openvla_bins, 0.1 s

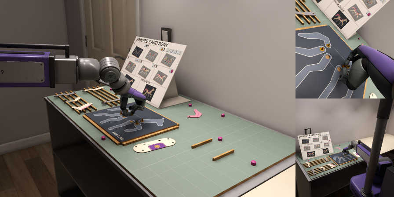R -60 66 1053, 0 94 33, 68 -24 69, 0, tips 17 36 105, 19 58 104, 7 33 77, -8 29 70, -17 31 62. Base. Camera 452, 0 -94 -33

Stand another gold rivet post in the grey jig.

128 131 129 128 128 128 0 128 128 128 128 128 128 128 128 128 128 128 128 128 128 128 128 128 128
